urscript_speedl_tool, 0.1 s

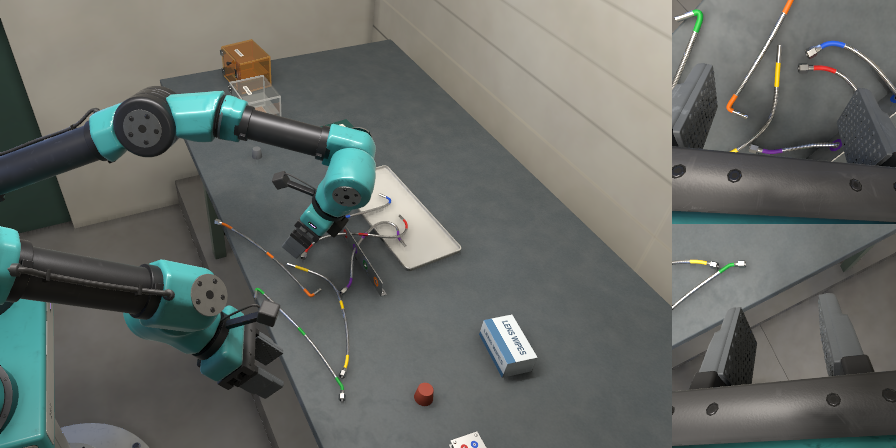R -68 764 499, 70 71 -2, 8 -11 -99, 50. L -27 839 866, -41 89 21, 45 0 89, 94. Camera 953, 3 69 73, 100 -4 0

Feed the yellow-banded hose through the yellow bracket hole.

speedl(in_tool([0.000, 0.000, 0.000, 0.00, 0.00, 0.00]), a=5) # right
rq_move(120) # right
speedl(in_tool([-0.028, -0.001, 0.053, 0.00, 0.00, 0.00]), a=5) # left
rq_move(0) # left
